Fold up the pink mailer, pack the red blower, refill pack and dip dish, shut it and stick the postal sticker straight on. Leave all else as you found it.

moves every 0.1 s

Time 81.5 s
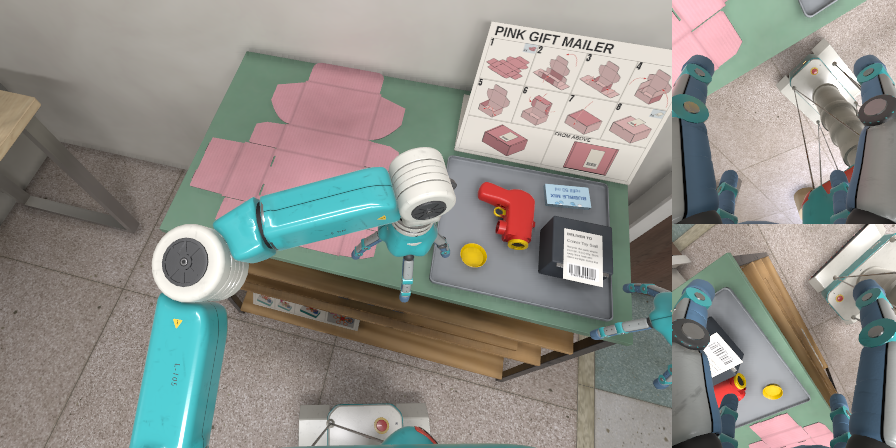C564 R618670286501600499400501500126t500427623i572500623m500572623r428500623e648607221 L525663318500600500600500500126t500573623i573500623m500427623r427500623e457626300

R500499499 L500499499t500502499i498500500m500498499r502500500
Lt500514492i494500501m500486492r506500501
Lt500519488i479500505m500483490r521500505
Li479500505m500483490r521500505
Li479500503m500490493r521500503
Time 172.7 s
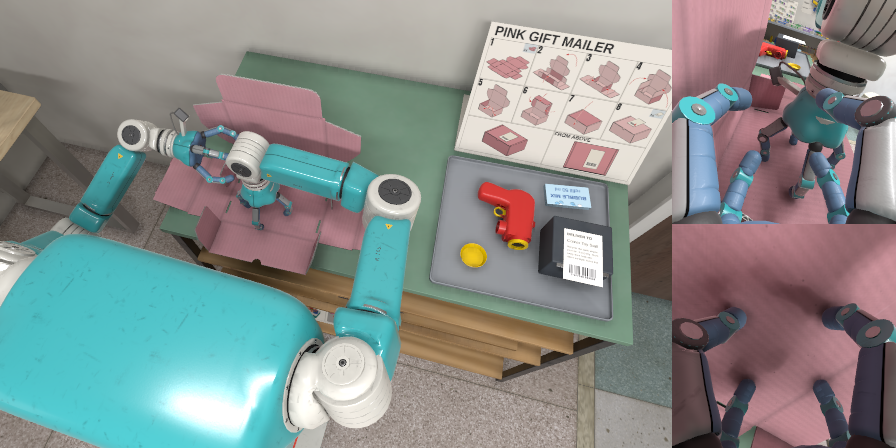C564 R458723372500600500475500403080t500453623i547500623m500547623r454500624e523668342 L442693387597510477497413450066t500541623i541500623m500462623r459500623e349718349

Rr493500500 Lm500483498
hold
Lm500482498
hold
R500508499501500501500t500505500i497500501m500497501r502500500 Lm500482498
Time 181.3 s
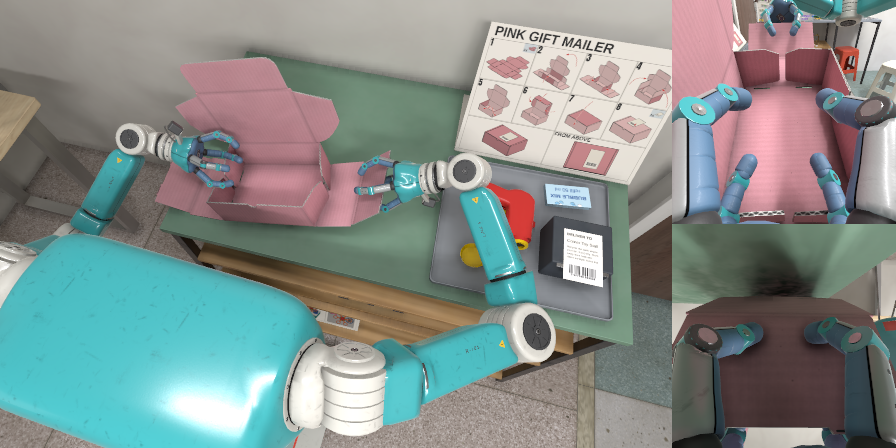C564 R513692368414548519452438437048t500469623i531500623m500530623r470500623e573683289 L440695385596512476491431428072t500541623i541500623m500456623r457500624e349720347

R450471511501500508500
R455482510501500506500t500502500i495500499m500495499r504500499 Lr491500498
R497493500500500500500t500506498i490500497m500490497r510500497 L502500500499500496500m500502501r503500500
R541502489499500494500e510491483 Lm500507501r509500500
R561510486498500488500t500498501i504500501m500504501r496500501e514484477 Lm500508501r509500501
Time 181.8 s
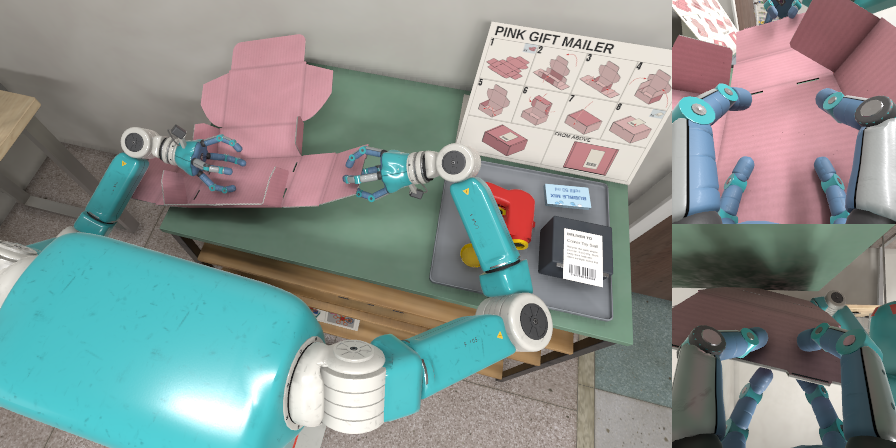C564 R508686369413546519453437437036t500474622i523500621m500523621r477500621e572681293 L441698385596510475489430429076t500541623i542500623m500452623r452500623e350721345

R560516487496500482500i507500502e514478480 Lr506500500
R555523488495500478500e511478486
R548531490496500479500 Lm500502500r502500500
R533545493497500486500
R517551496498500493500
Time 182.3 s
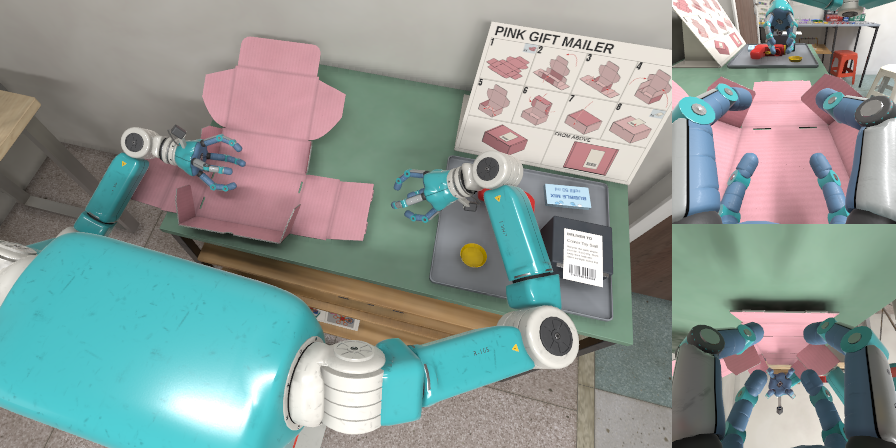C564 R536706363433573514435452442047t500469623i530500623m500530623r470500623e577674285 L441698385596509476489430429070t500541623i542500623m500458623r458500623e350721345

R506533498
hold
hold
hold
hold
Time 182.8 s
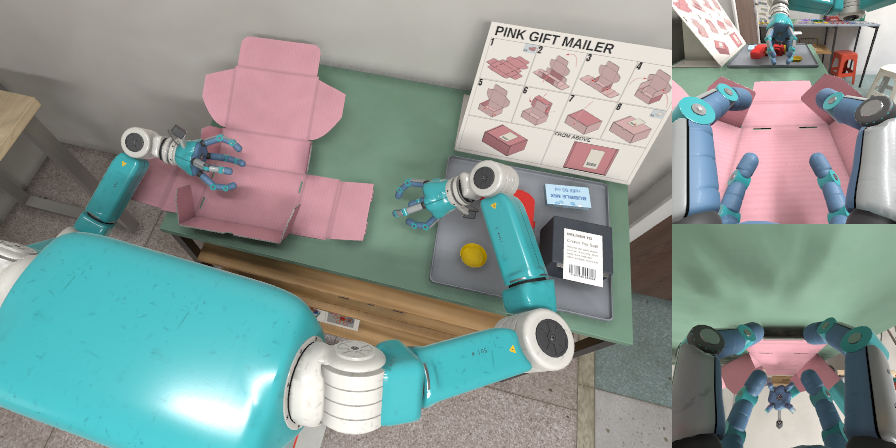C564 R537711363434574514434452442047t500469623i530500623m500530623r470500623e576677284 L441698386596510476489430429070t500541623i542500623m500458623r458500623e350721345

hold
R499498499 L499499499
R499498498
hold
hold
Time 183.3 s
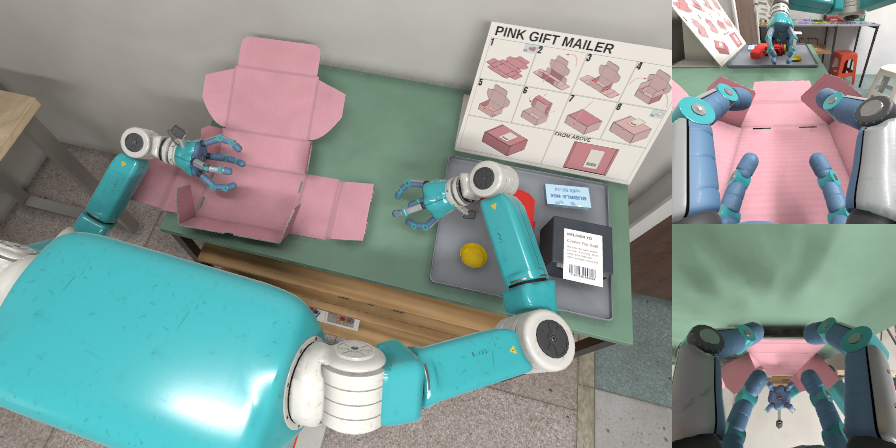C564 R537711363434574514434453442047t500469623i530500623m500530623r470500623e576677284 L441698385596510476489430429070t500541623i542500623m500458623r458500623e350721344

hold
R487503502500500497500 L498496498495491512500
R474507504499500495500 L495492496489481525500
R470508505499500495500 L494490494487478529500e475478520
R472510505499500495500 L495490495487478528500e489476528
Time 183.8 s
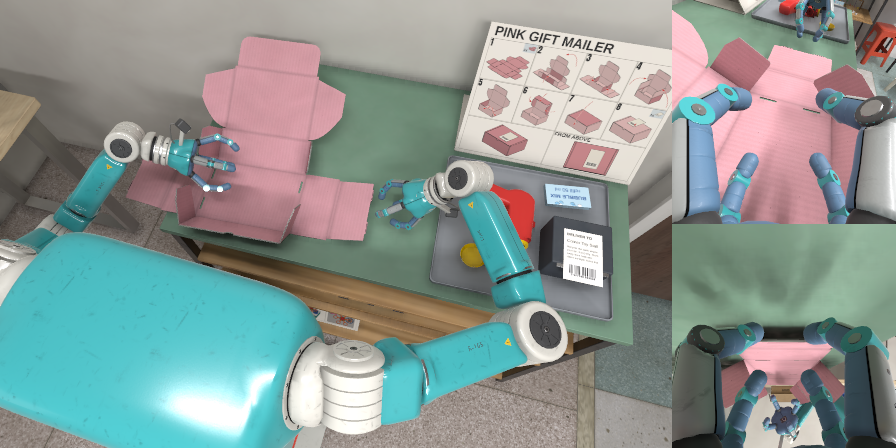C564 R527714365439579513431456442047t500469623i530500623m500530623r470500623e575678287 L439696384591541496532424443070t500541623i542500623m500458623r458500623e342715349

R477511505499500495500 L496491496487478528500e501472535
R482510503499500496500 L496493496487477529500e512468540
R486510502500500497500 L497499496486477529500e523468539
R490510502500500497500 L499505497486477529500e531470536
R494505501 L501511497487477530500e531464535
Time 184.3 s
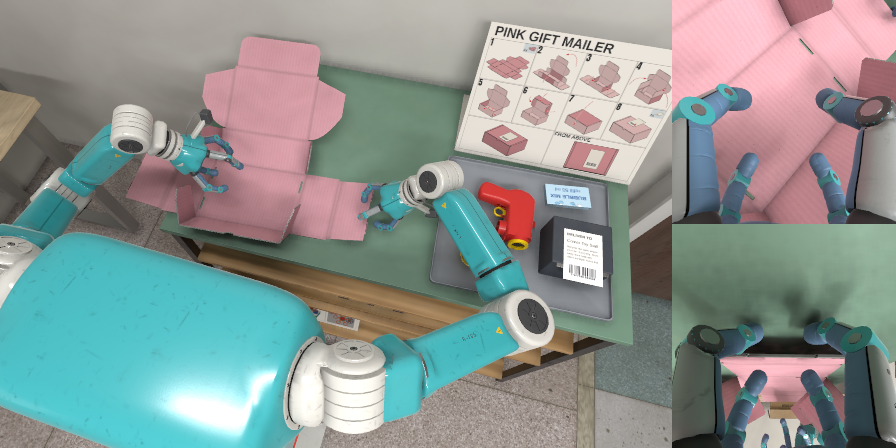C564 R519721367445583512429460442047t500469623i530500623m500530623r470500623e572681293 L437697383554583512584447486070t500541623i542500623m500458623r458500623e349699369

R498500500500500499500 L501515497487478530500e526453535
R500499499 L501516497487478529500e524447531
L501518497487478528500e526451525
L501526498490482522500e522466515
L500535498493488516500e515484506
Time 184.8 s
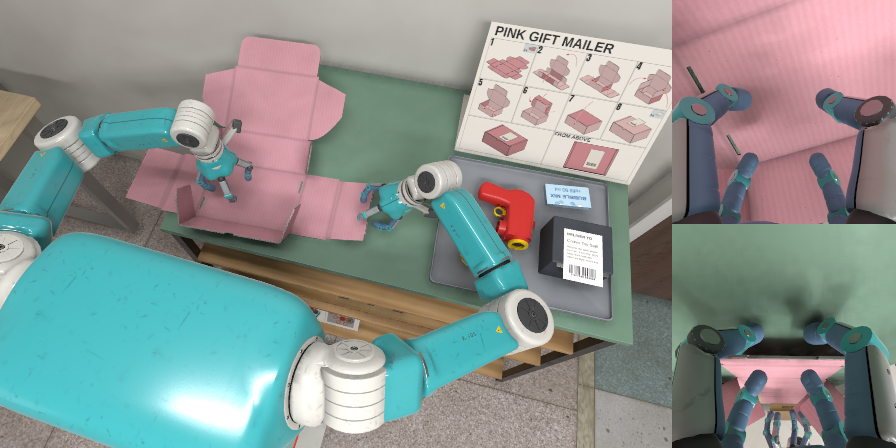C564 R519721367445583512428461442047t500470623i530500623m500530623r470500623e572681293 L437711382505600503596495528070t500541623i542500623m500458623r458500623e363675384

L499536498496494508500e506492502
L500533498499498502500e499500500
L500525500
L499516499
L499513499
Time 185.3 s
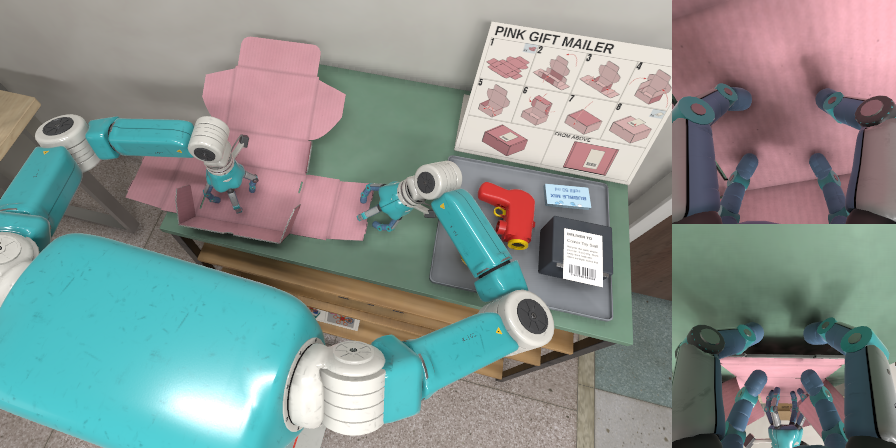C564 R519720366445583512428461442047t500469623i530500623m500530623r470500623e572681293 L437722382500600501595499531070t500541623i542500623m500458622r459500622e364673384

hold
hold
Lt500501500i500500501
Lr499500502
hold
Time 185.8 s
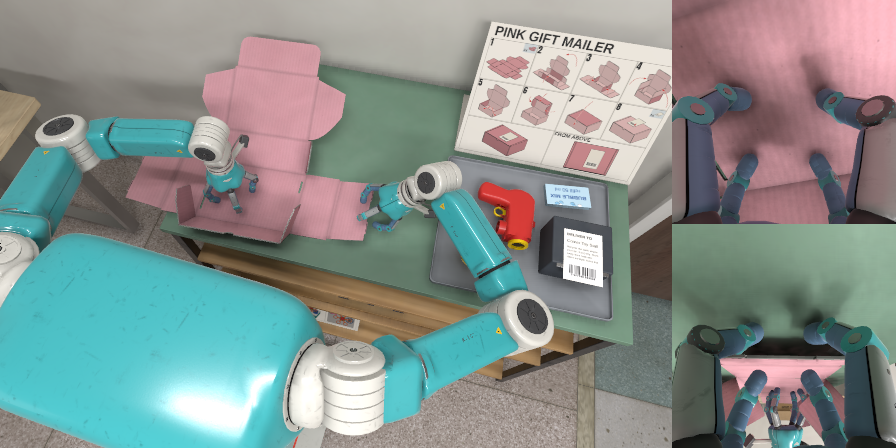C564 R519721366445583512428461442047t500469623i530500623m500530623r470500623e572681293 L437722382500600500595500531070t500541623i542500622m500458622r459500622e364674384

hold
R500500502 Lm500501502
hold
Li500500502
hold
Lr499500503
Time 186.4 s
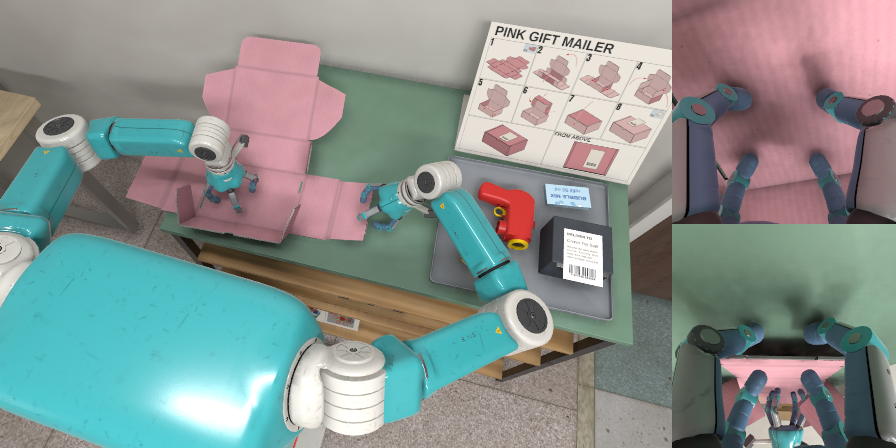C564 R519721366445583512428461442047t500470623i530500623m500530623r470500623e572681293 L437722382500600500595500531070t500542623i542500623m500458623r459500623e365673384

R494499502
R482499505
R478492505501500506500
R486481503503500517500 Li501500501r498500502
R492471502504500522500
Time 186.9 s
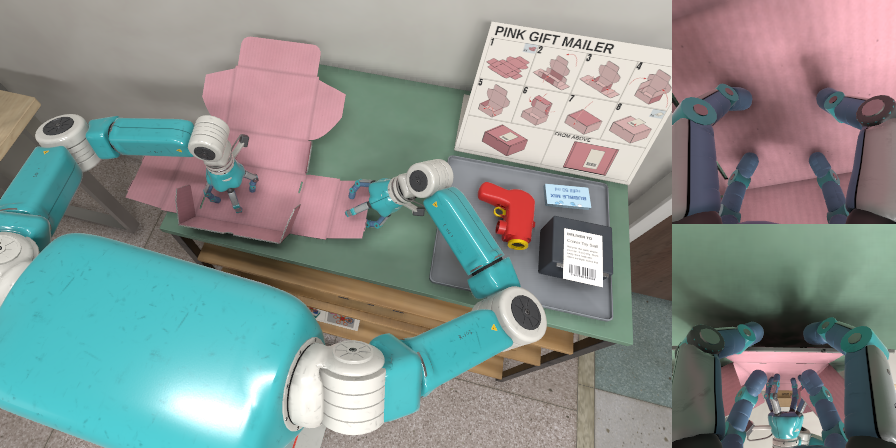C564 R512717368436576514433454442048t500469623i530500623m500530623r470500623e571684294 L437721382500600500595500531070t500542623i541500623m500458623r459500623e364673384

R491464503504500520500t500501500
R485460504504500517500
R478457505503499515500
R470457507502499513500 Li501500500
R462460508502500511500t500501499 Lr497500501
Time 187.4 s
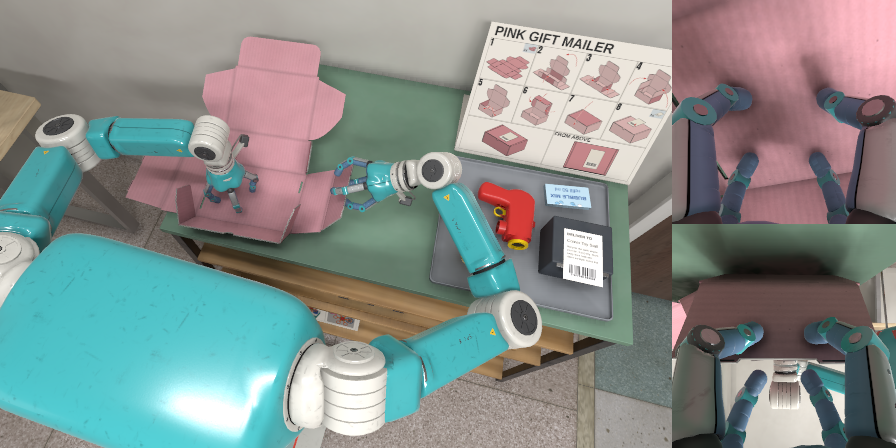C564 R501695370416552517450439438048t500469624i530500623m500530623r470500623e569685296 L437721382500600500595500531070t500542623i541500623m500458624r459500623e364673384

R454468510502500509500e485506524
R446479512502500508500
R444490513501500505500
R448500511500500502500
R452509510
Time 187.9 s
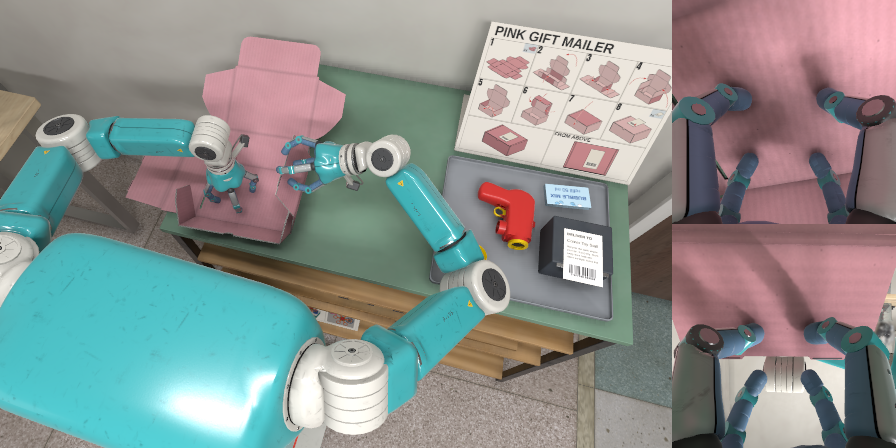C564 R476685375411541518457436436047t500470623i530500623m500530623r470500623e559688311 L437721382500600500595500531070t500542623i542500623m500458623r459500623e365673384

R454517511499500498500t500500501
R465516509499500497500t500499501 Li501500501
R484508504 Lm500501500r497500502
R497502501500501499500
Lr496500502
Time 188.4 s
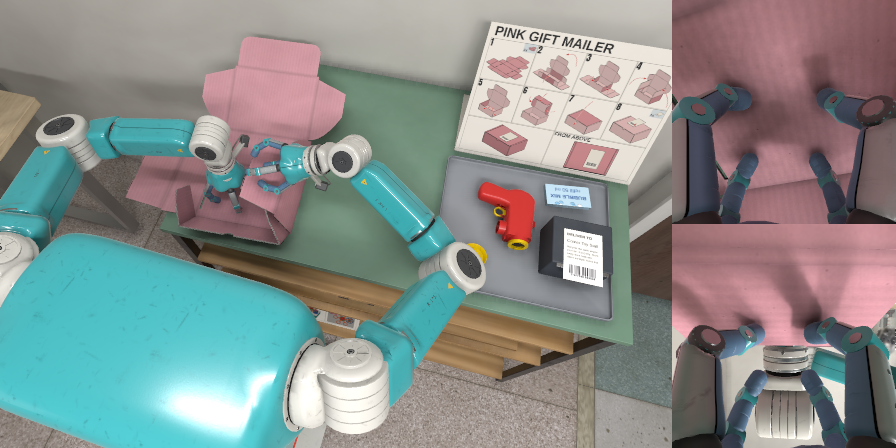C564 R459691379412544518455437437046t500471623i530500623m500530623r470500623e551689318 L437721382500600500595500531071t500542623i542500623m500458623r459500623e365673384

Rt500498501
hold
R501490501499500496500
R503474500497500489500t500497500
R504462499496500482500e501452524 Lm500502501
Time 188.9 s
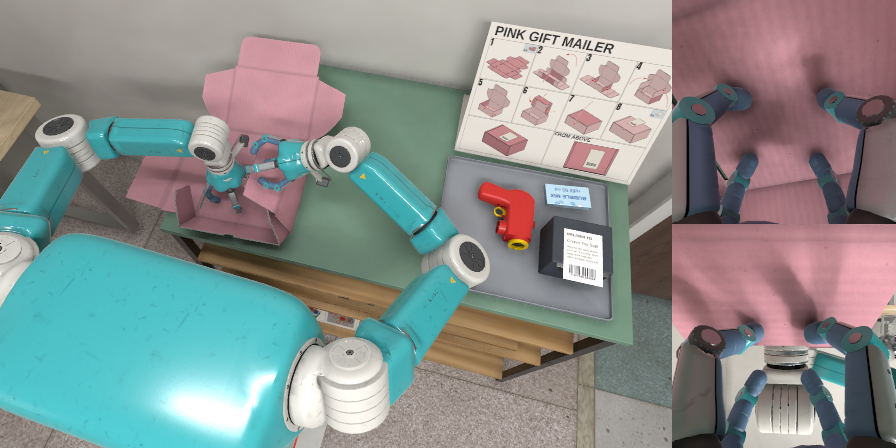C564 R460686379416551518450439438048t500469624i530500623m500530623r470500623e552682322 L437721382500600500595500531071t500542623i542500623m500458623r459500623e364673384

R506459499496500479500
R514460498495500475500
R524466496493500469500t500501500
R524475496494500473500t500502500 Lr495500502
R512488498497500487500
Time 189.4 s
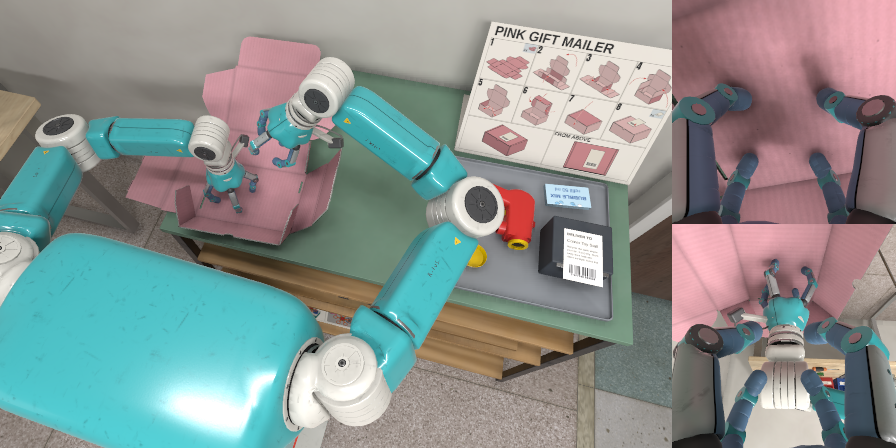C564 R469668377449585511426463443048t500469623i530500623m500530623r470500623e549650332 L437721382500600500595500531071t500542623i542500623m500458623r459500623e364673384

R503497500
Li502500502
Lm500502501
hold
hold
Li502500501
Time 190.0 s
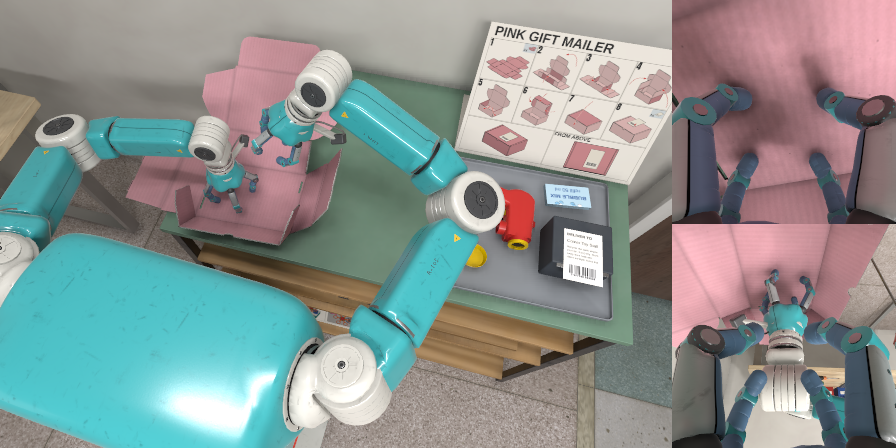C564 R470667376451586511426465443047t500470623i530500623m500530623r470500623e549649332 L437721382500600500595500531070t500542623i541500623m500458623r459500623e364673384

R500500501
hold
Lr494500502
R500500501
Rt500496500i504500500m500504500r496500500 L499509499
Rt500488500i513500500m500513500r488500500 L499487499
Rt500484500i516500500m500516500r484500500 L498460500500500499500
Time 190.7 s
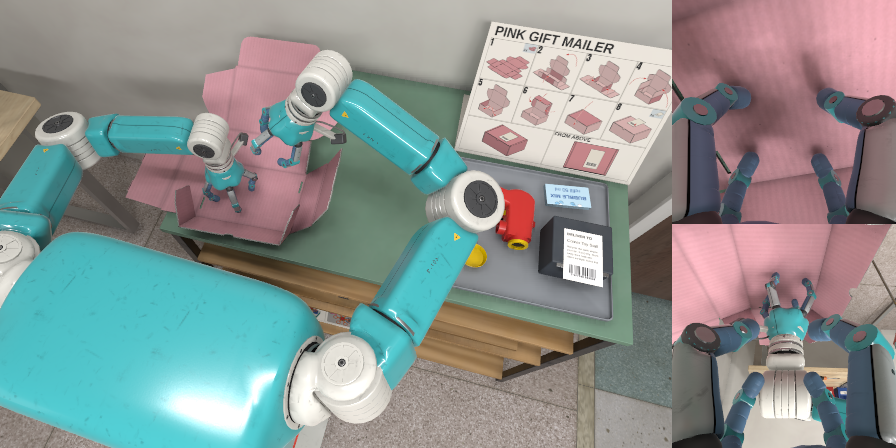C564 R470668377451586510426465443061t500463624i536500623m500537624r464500623e549649332 L437717382500600500595500531069t500542623i543500624m500459624r454500625e364672385

R500498499 L493440504500501494500i500500499m500500499r500500499
L484439508498503488500i499500499m500499499r504500498
L471447515496504480500
L461455521495505473500i499500500r503500499
L457461524495506469500m500499500
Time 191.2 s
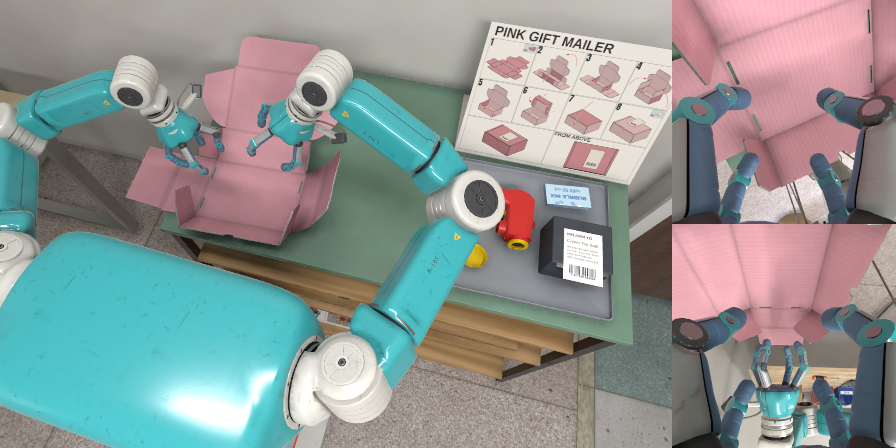C564 R470667377451586510426465443080t500453623i546500623m500546623r454500623e549649332 L423689389534594493591469526070t500542623i542500623m500459623r458500623e342662382

L459468526494507466500e437515465
L469482530494508464500
L479497533494508463500
L487510535493507461500
L494519534493507462500
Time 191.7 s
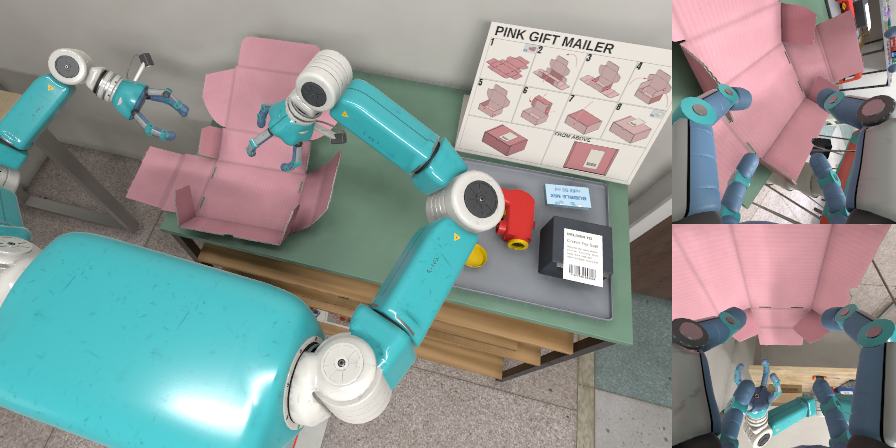C564 R470667377451586511426465443080t500453623i546500623m500546623r454500623e549649332 L411684406584549477554419522070t500542623i542500623m500458623r458500623e322678366

L502528531495506468500
L510533526496505475500
L518532515498503486500
R499500499500499499500 L523527505
R495504498501493495500 L524515499
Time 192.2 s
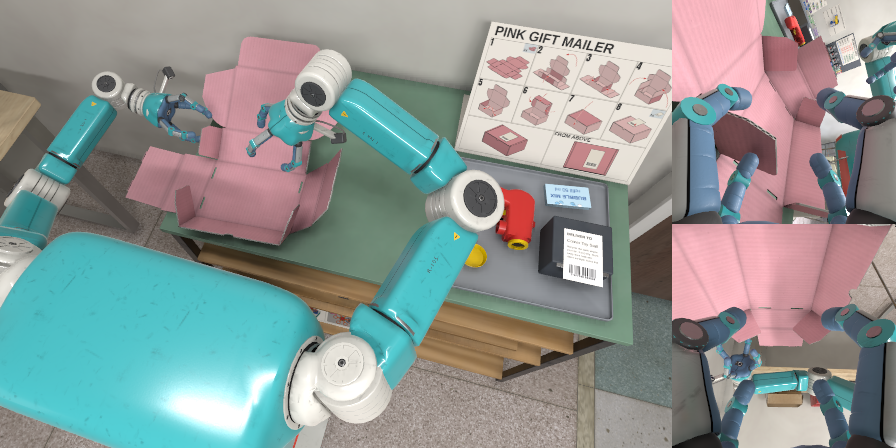C564 R470668377451587510426465443080t500453623i546500623m500546623r454500623e549649332 L418698416593520469528407523070t500542623i542500623m500458623r458500623e338696367

R491510498501487490500 L522505496
R489512498502485488500 L521500495
R489512498502485488500 L521499495
R490512498502485489500 L521498494
R490512498502485489500 L521498494
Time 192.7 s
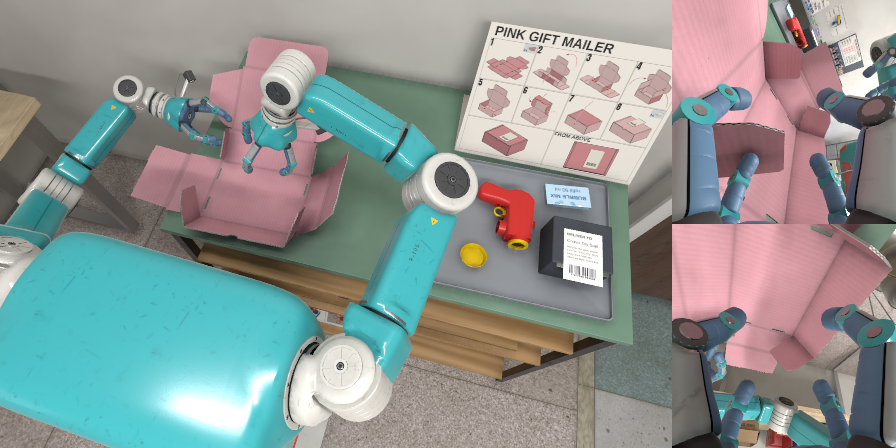C564 R465675376468595502438481424080t500453623i546500623m500546623r454500623e539646338 L430699414593521469529407523070t500542623i542500623m500458623r458500623e344697368

R489512497502485488500 L521499494
R489512497502485488500 L518498496
R489512498502485488500 L504494506
R490512498502485489500 L492489517500502500500
R491511498502486490500 L497485527500504500500
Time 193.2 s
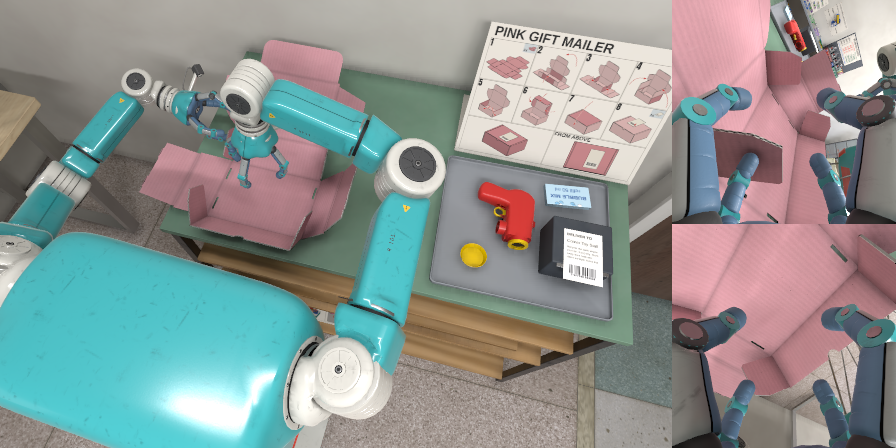C564 R459683375491600499463496407080t500453623i546500623m500546623r454500623e527644343 L434697418592521467529407523070t500542623i542500623m500458623r458500623e349695371

R492510498502488490500 L509482534500505500500
R494508498501491492500 L513484529500504500500
L507491513
L500497502
R499498499501500500500
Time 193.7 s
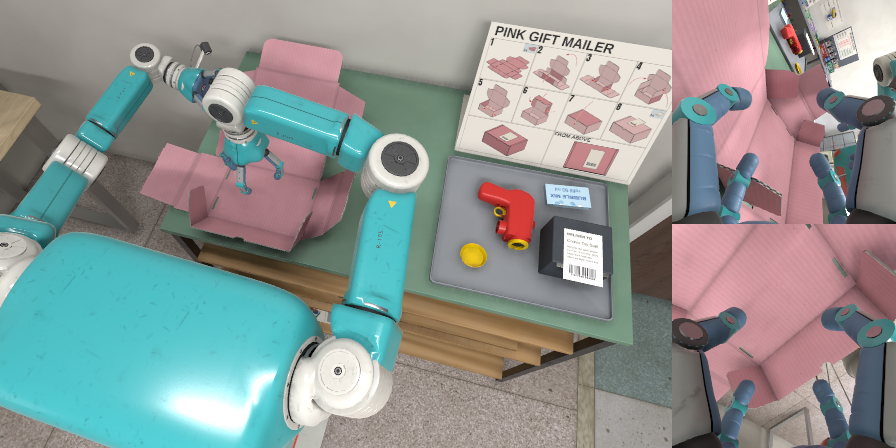C564 R458686375500600500473500404080t500453623i546500623m500546623r454500623e521643344 L438692427591521463530407522070t500542623i542500623m500458623r458500623e362684380

hold
hold
hold
R500498498
R500498497
R500498497
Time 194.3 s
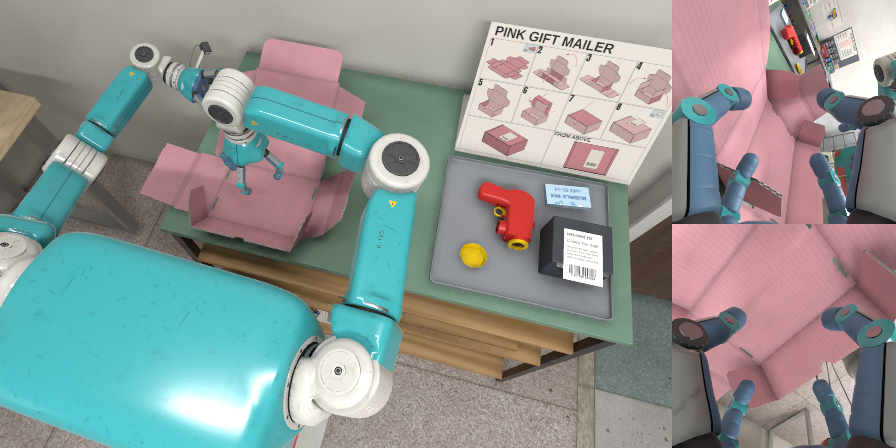C564 R458685374500600500473500404080t500453623i546500623m500546623r454500623e522643344 L438692427591521463530407522070t500542623i542500623m500458623r458500623e361685380

hold
hold
R498525500 L506497494501500499500
R497552500 L512496489
R497563499 L516497490
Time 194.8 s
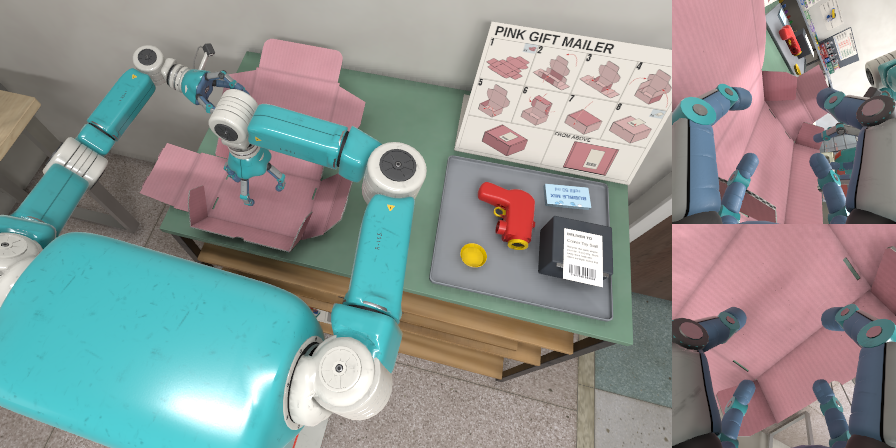C564 R457700374501600500473500404080t500453623i546500623m500546623r454500623e522649344 L441691425591520464529407521070t500542623i542500623m500458623r458500623e361686379

R497559499 L517498493
R497552499 L511498496
R498545499500500501500
R499531499
R500518499 L499499497501501500500
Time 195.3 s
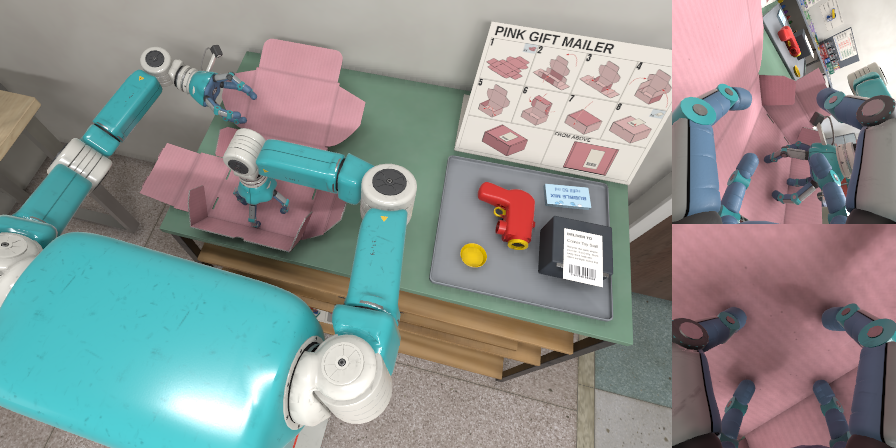C564 R456723374500600500473500404080t500453623i546500622m500547623r453500623e521663344 L445691423591520463529407521070t500542623i542500623m500458623r458500623e363687379

R500511500 L497502489502501499500
Ri500500501 L494504480505501498500
L491499472513504495500
Ri500500502 L489494466520506491500e477522483
Rr500500501 L488496464522506488500
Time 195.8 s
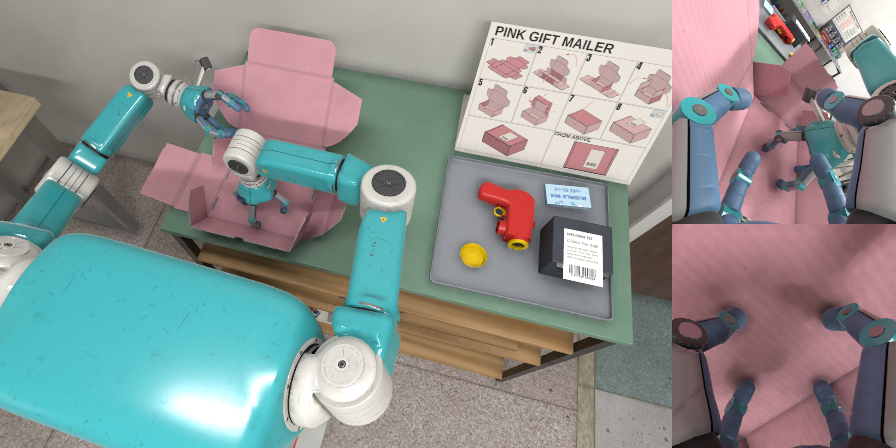C564 R456723374500600500473500404080t500453623i547500622m500547622r453500623e520663344 L441690410590520463521402496067t500542623i542500623m500462623r458500623e354694373

L486500465523504486500m500496500
L487505467522501486500m500495500
Rm500500502 L489509470520497486500m500494500
Rr499500501 L491511476517496487500m500492500
L493513481514496489500m500490500
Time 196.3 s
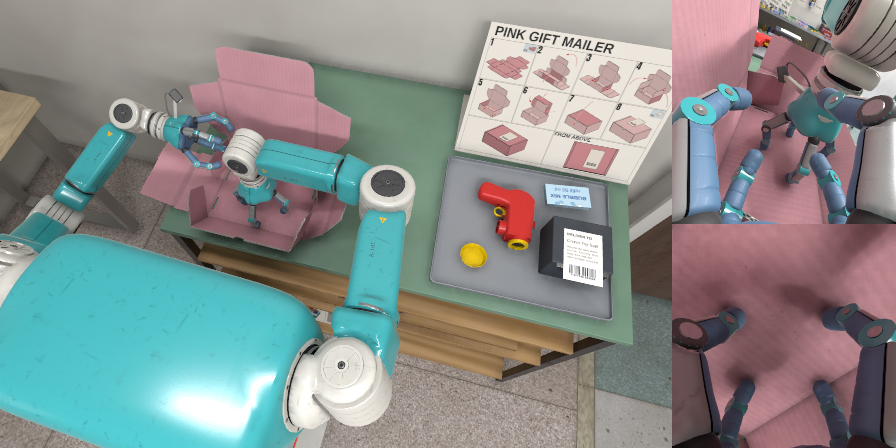C564 R456723374500600499473499404080t500453623i547500623m500547623r454500623e520663344 L435691394595512472499409458064t500542623i542500623m500464623r458500623e342708358

Ri501500502r499500501 L495513486509498493500m500489500
L497513491504500497500m500487500
Rm500501501 L499510498m500486499
Lm500485499
Lm500484499
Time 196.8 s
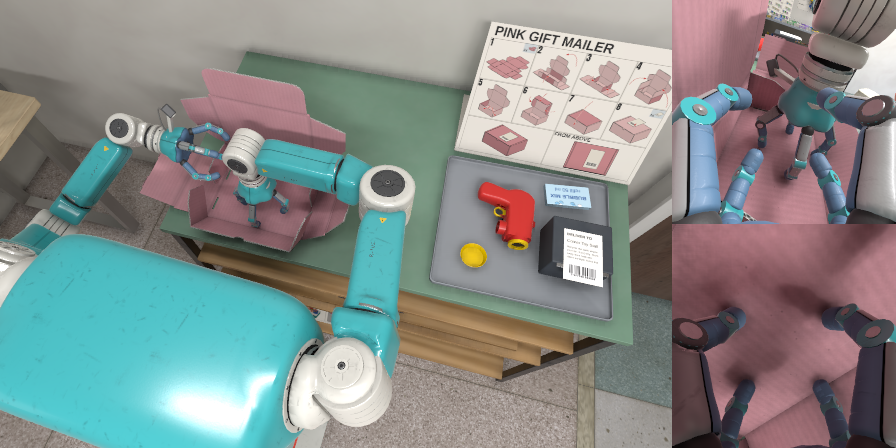C564 R456723374500600499473499404080t500453623i547500623m500546623r454500623e520663344 L434693389596511474497413451064t500542623i542500623m500464623r458500623e339712352

Lm500482499
Lm500481498
Lm500481498
R501508500t500504500i496500501m500496501r504500501 Lm500480497
R501487499t500512500i488500500m500488500r512500500
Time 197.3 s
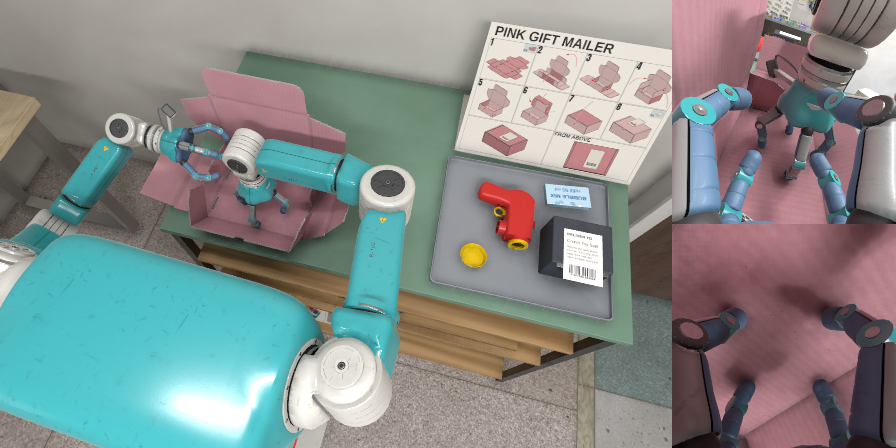C564 R456723374500600499473499404077t500455623i545500624m500545624r454500624e520663344 L434693389596511474496413451066t500542623i542500623m500462623r458500623e339712352

R501463499t500512500 Lm500480497
R501444500t500512499i488500499m500488499r512500499 Lm500479497
R499442496502501502500t500505499i493500499m500493499r507500499
R490456482506507510500t500516495i477500492m500477492r523500492e516488496 Lm500480497
R481472466510513520500t500502499i497500499m500496499r503500499
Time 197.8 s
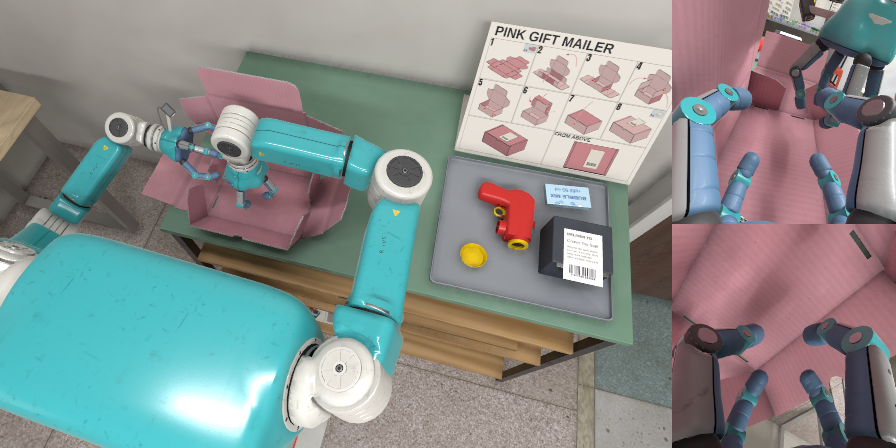C564 R454699370494600505469502405045t500470622i529500622m500529622r471500622e525652344 L434693390596511474497413450069t500542623i542500623m500460623r458500623e339712352

R476485456513516526500t500512496i483500494m500483494r517500494 Lm500480497
R473492453513517528500t500495503i508500504m500508504r492500504 Lm500480498
R473501454512517527500i507500503r493500503 Lm500480498
R477509460511515524500t500493503
R485522476506509515500m500505501
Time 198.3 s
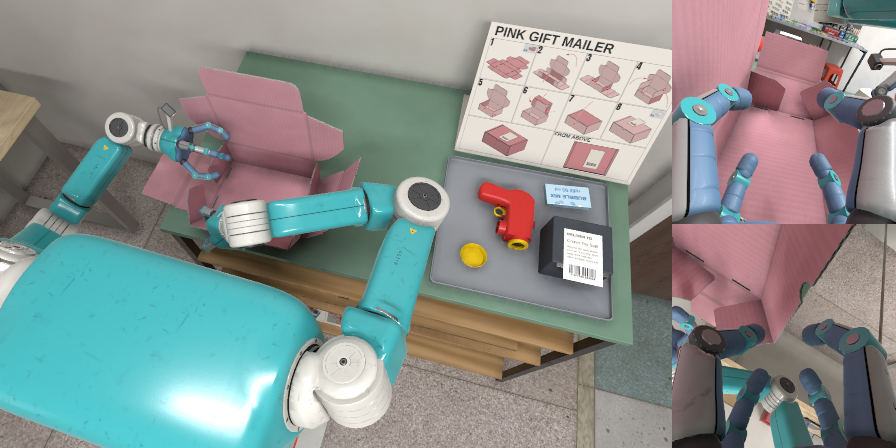C564 R439698345453580537439501421045t500470623i529500623m500529623r471500623e533666339 L434693390596511474497413450071t500542623i542500623m500457624r458500623e339712352

R494531494502503506500
R501529509 L500510503
R505520516500501500500 Lm500482497
R505506517500503500500
R504495516500505500500 Lm500483497
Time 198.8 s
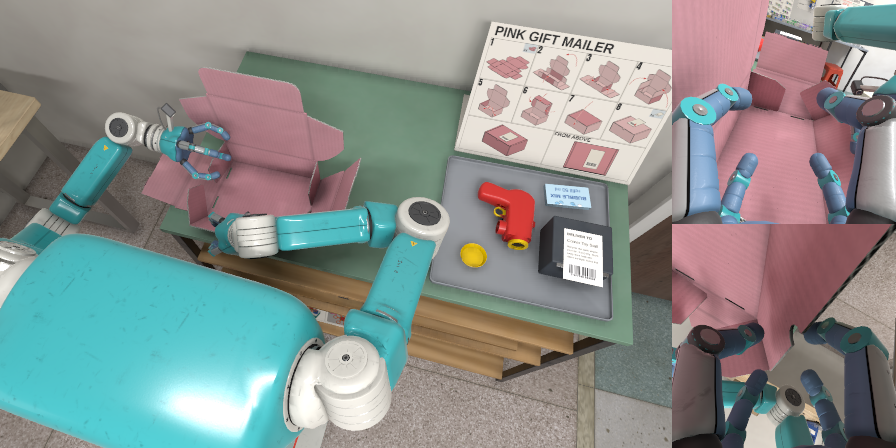C564 R440708350453579540436501423047t500470623i530500623m500530623r470500623e535677335 L434693390596511474497413450071t500542623i542500623m500457624r458500623e339712352

R505487518500507500500
R507485523499509500500e501487504
R507487525
R506491523500502500500
R505495519 Lm500483497
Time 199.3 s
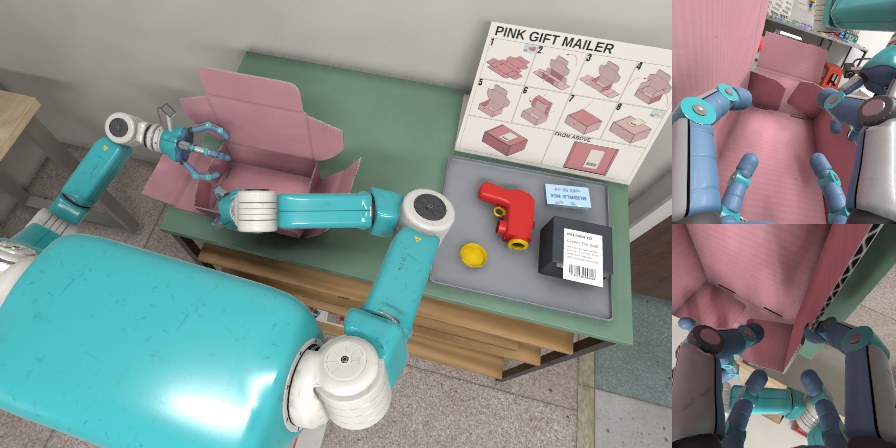C564 R443702360457579544429500430047t500470623i531500623m500530623r470500623e536672336 L434693390596511474496414450071t500542623i542500623m500458623r458500623e339712352

R504498514 L500510502498501498500
R502499509 L500512499505501496500
L499514496512502495500m500483498
Ri497500500 L499515496514502495500
L499515498512502495500
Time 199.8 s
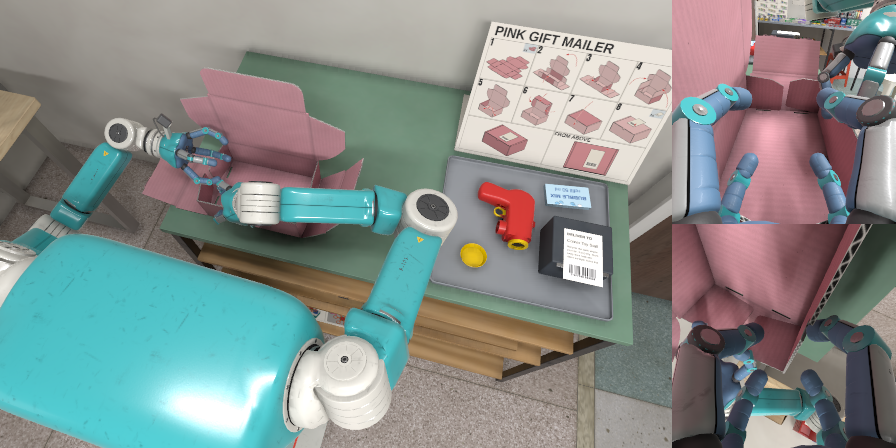C564 R444701364457579544429500430047t500470623i532500624m500530623r470500623e537671336 L434694387596511474491426433071t500542623i542500623m500458623r459500623e339714349

Ri496500500 L499514500507502496500
L500514501502502498500
Ri499500500 L501513501499501498500r494500500
Ri501500500 Lm500485498r491500500
Lm500486498r489500500
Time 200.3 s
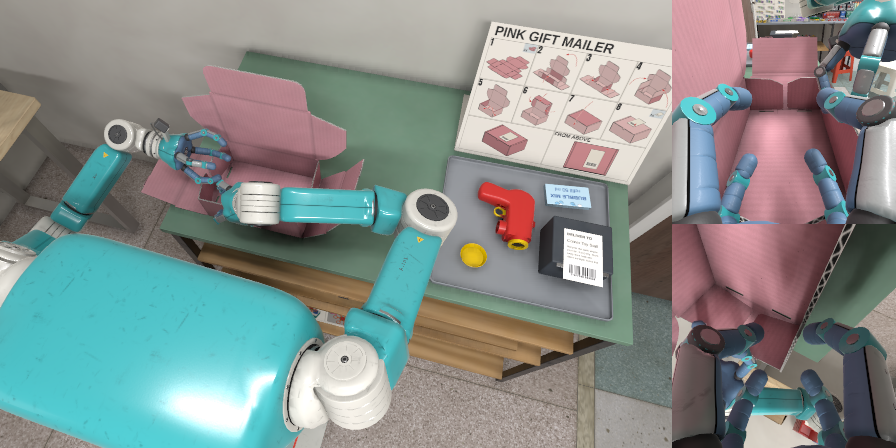C564 R444701364457579544429500430047t500470623i530500623m500530623r470500623e537671336 L433695387596511474489431428072t500542623i542500623m500457623r465500623e340714348

R500499501 Lr488500500
Lr487500500
Lm500487498r486500499
Lr486500499
Lr486500499
R500500502 Lm500488498r486500498
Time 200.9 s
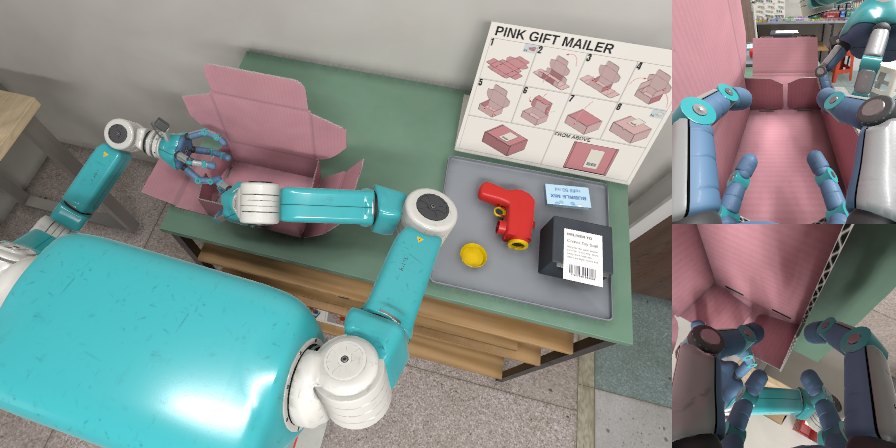C564 R444701364457579544429500430047t500470623i530500623m500530623r470500623e537671336 L433695387596511474489431428072t500542623i542500623m500457623r461500624e340714349

R501501503 Lr486500498
Lr485500498
R500500502 Lm500488499
Lr485500498
Lm500489499r485500498
R504494497500499500500 Lr485500498
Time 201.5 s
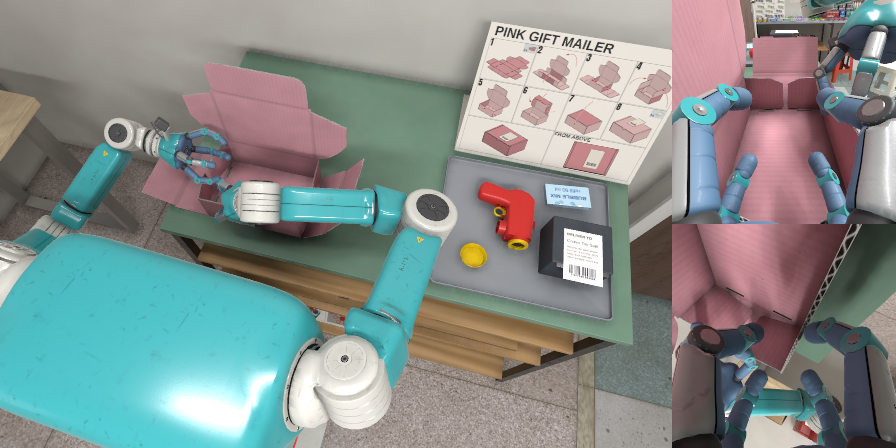C564 R444702364457579544429500430047t500470623i530500623m500530623r470500623e537671336 L433695387596511474489431428072t500542623i542500623m500457623r460500623e340714349

R516478486500496499500 Lr485500498
R531465478499492499500e534472486 Lm500490499
R546465480499486498500
R556470486498482497500 L502514499m500491499
R561474491498482498500 L504514498r485500498
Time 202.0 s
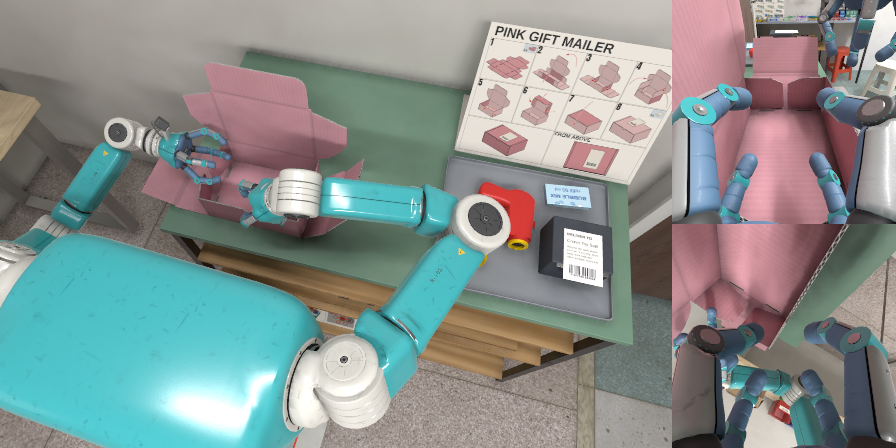C564 R459688356452580536441501420047t500470623i530500623m500530623r470500623e557659324 L433695387596512474489431429072t500542623i542500623m500457623r459500623e340714349

R562477493499485500500 L505514498
R564482496500488502500 L506514497
R565488498501492503500 L506513497497500498500
R566492500502494504500 L506513497m500491499
R565495502501496505500 L505512498
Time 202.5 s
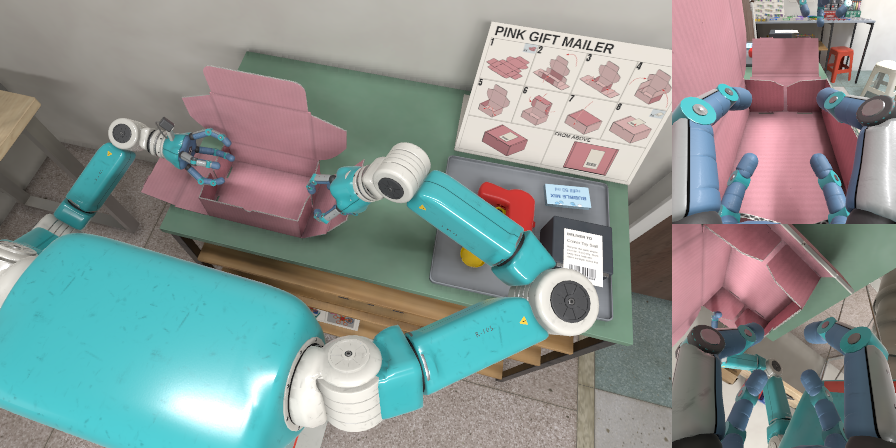C564 R494679353444579525460500408047t500470623i530500623m500530623r470500623e578655292 L435695387596512473489431429071t500542623i542500623m500458623r457500623e341714350

R563503505497500507500 L505512498r487500498
R556515509492506511500 L504512498
R536533516483515515500
R517547521476521518500 L501512499m500492499r488500499
R504553523474523519500 L500512499
